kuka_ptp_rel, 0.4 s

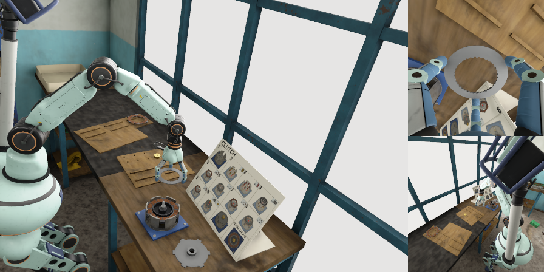R joints 26 31 90 6 51 -28, 471 -234 85, -1 1 -100, 100 -2 -1, 116, tips 0 -66 147, 57 33 148, -58 32 148. Torso joints 240. Base. Camera -160 -1184 922, 56 68 -48, 81 -57 15

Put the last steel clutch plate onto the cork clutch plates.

PTP_REL {A1 10.23, A2 -2.51, A3 2.56, A4 1.77, A5 0.45, A6 -12.00}
GRIP(100.7)
